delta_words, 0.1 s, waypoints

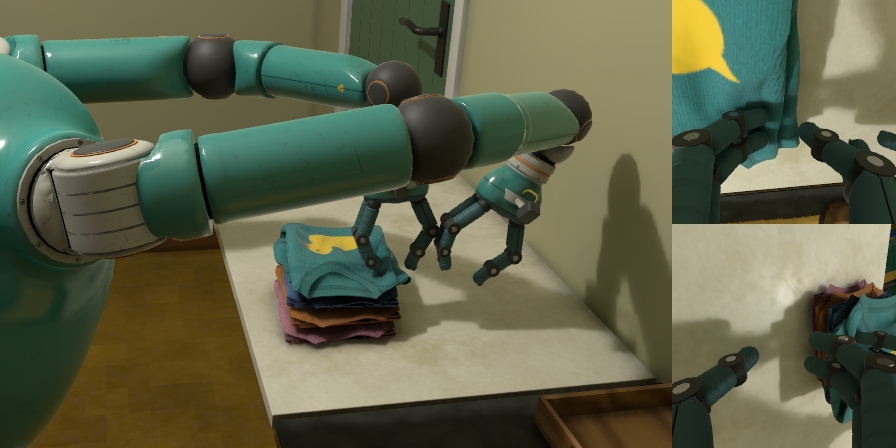R 206 549 1099, -46 88 -11, -87 -47 -14, 41, tips 0 -31 145, 12 29 147, -12 25 146. L 114 551 1106, 9 99 -9, 99 -8 15, 26, tips 0 21 145, 12 -22 146, -12 -21 147. Base. Camera 1418, 2 41 91, 100 -6 0

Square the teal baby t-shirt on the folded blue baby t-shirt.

R left 2 away 1 tipaway 0 open 4t500500500i500500500m500509500 L right 1 down 1 tipaway 0t500502500i500502500m500500500 B500500500
